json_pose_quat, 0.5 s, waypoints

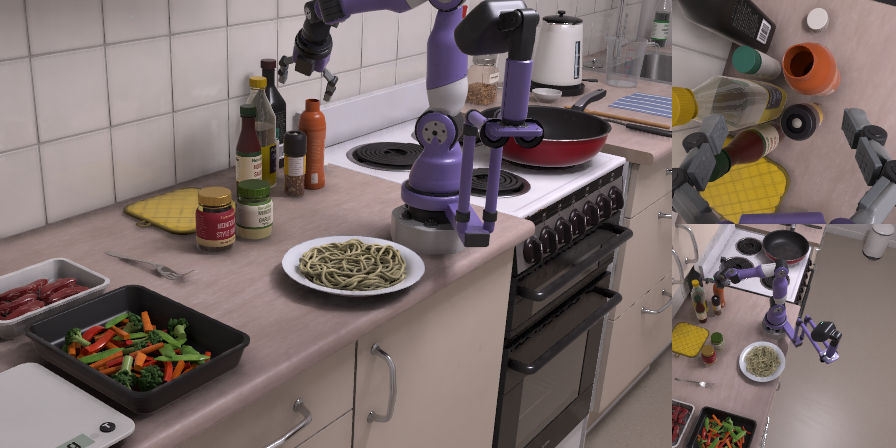R 216 -244 214, 8 -57 -82, -90 31 -30, 82. Camera 337 1452 618, -10 -92 -37, -99 10 3
{"arm": {"position": [0.216, -0.244, 0.214], "rotation": [0.129, 0.520, -0.800, 0.270], "gripper": 0.082}}

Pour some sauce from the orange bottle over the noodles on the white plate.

{"arm": {"position": [0.200, -0.276, 0.202], "rotation": [0.262, 0.593, -0.724, 0.233]}}
